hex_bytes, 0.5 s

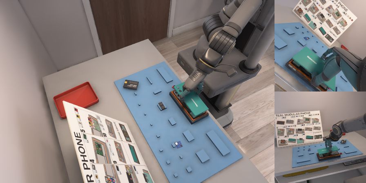R 173 606 405, 6 99 -11, -89 0 -45, 33, tips 13 8 95, 13 70 96, 6 37 53. Base. Camera 1490, -3 81 59, 100 4 0

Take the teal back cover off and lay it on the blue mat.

A0B80C84B7FE825800C698087ED8007FD80C80C8008067F2800800800
